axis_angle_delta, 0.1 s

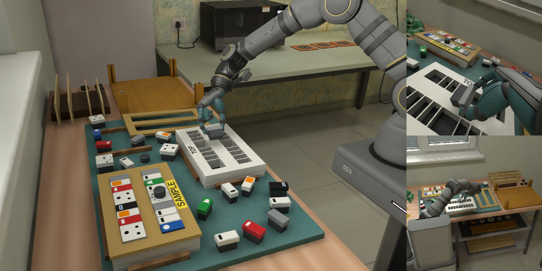R 425 -298 899, 0 45 -89, 100 0 0, 24, tips 13 14 105, 13 64 105, 5 37 54. Base. Camera 755 488 1321, -32 -83 -46, -93 36 0

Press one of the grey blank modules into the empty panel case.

position: 0.6 -1.4 0.5; rotation: -1.00 0.01 0.00 12.8; gripper: 1.0; thumb: 0.1 1.5 -0.3; index: 0.1 -1.5 -0.3; middle: 0.0 0.0 -0.1
